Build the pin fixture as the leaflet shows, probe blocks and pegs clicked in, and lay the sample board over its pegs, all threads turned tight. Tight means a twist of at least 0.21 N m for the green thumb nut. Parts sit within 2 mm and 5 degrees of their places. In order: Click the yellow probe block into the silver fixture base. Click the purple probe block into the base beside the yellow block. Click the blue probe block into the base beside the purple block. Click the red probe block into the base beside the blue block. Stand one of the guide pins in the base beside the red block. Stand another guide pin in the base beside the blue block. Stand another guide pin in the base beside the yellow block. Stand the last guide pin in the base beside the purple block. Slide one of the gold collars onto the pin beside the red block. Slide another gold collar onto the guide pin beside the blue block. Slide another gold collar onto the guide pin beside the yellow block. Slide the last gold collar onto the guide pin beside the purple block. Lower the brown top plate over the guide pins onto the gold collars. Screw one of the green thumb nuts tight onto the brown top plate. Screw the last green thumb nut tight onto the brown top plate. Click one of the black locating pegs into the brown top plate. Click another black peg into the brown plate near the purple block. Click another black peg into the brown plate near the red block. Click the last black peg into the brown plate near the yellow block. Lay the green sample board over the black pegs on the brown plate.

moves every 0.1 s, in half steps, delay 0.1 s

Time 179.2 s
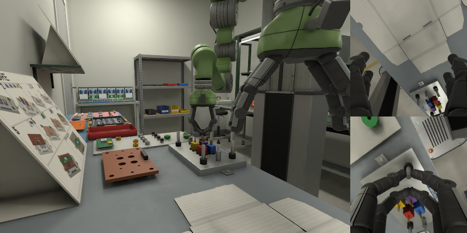C509 R524541417500600500599500489005t519490646i518511646m482507644r482494644e556498485 L543514319500600500402500518126t518574647i518426647m482426647r482574647e585475379

Rt500505498i500492498m500496499r500504499
Rt500502499i500497499m500499499r500501499
R500500502500502500500t500499500i500501500m500501500r500499500
Rt500499500i500501500m500501500r500498500
R502498502500498500500t500498500i500502500m500502500r500498500
R502498502500498500500t500498500i500502500m500503500r500497500
R502496502500502500500t500494500i500506500m500507501r500493501
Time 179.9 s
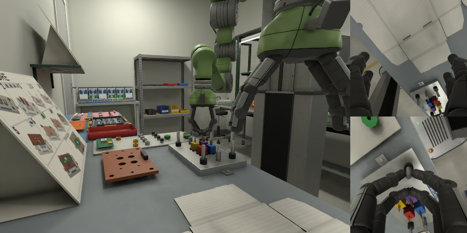C509 R524541417500600500599500489009t519488646i518513647m482509645r482493644e556498484 L543514319500600500402500518126t518574647i518426647m482426647r482574647e585475379

R500480502t500491500i500509500m500511501r500488501
R496462501t500492500m500510501r500489502
R473458500m500507501r500492501
R445464500500504500500m500504501r500495501
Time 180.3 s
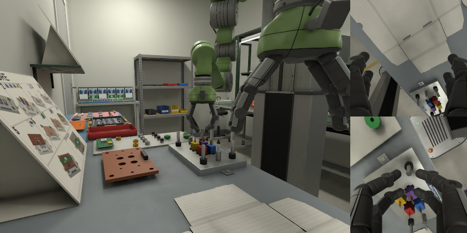C509 R524537417500600500599500488025t519479646i518521647m482518646r482483645e556496484 L543514319500600500402500518126t518574647i518426647m482426647r482574647e585475379

R420482500500518500500
R405500501500528500500
R395514501502532500500e459492464
R387518501500530502500
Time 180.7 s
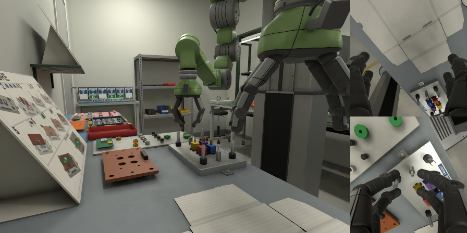C509 R509533417501600500597499477029t519478646i518523647m482522647r482478646e550494477 L543514319500600500402500518126t518574647i518426647m482426647r482574647e585475379

R383518502500528502500
R383520502500528502500
R385518501499530504500
R391520500499530504500
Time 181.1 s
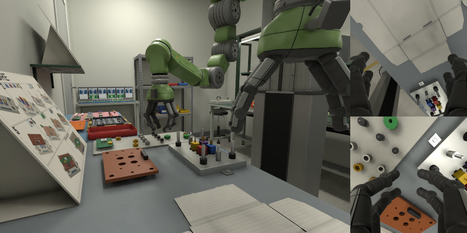C509 R485537417501600501591499458029t519478646i518523647m482522647r482478646e538492469 L543514319500600500402500518126t518574647i518426647m482426647r482574647e585474379

R407522502499526504500
R426524502500520502500
R449528501
R469530501
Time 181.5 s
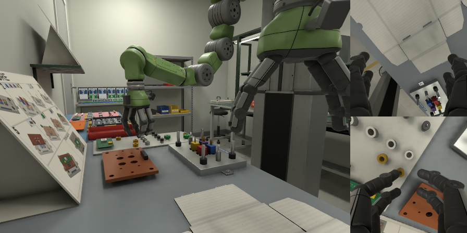C509 R465542417501600501581500442029t519478646i518523647m482522647r482478646e526489463 L543514319500600500402500518126t518574647i518426647m482426647r482574647e585474379

R487520501
hold
hold
hold
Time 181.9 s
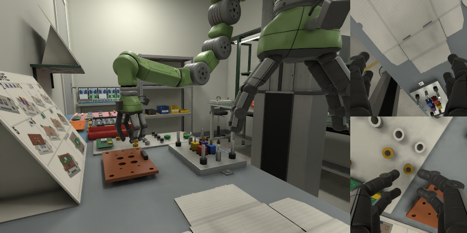C509 R461546417501600501581500441029t519478646i518523647m482522647r482478646e523488462 L543514319500600500402500518126t518574647i518426647m482426647r482574647e585474380

R502500502
hold
hold
hold
R502510500
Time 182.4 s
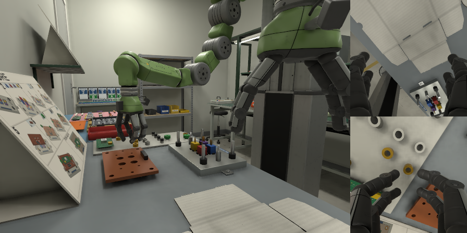C509 R461546417500600500581500441029t519478646i518523647m482522647r482478646e523489462 L543514319500600500402500518126t518574647i518426647m482426647r482574647e585474379

R502522500
R502530502
R500526502
R500516502
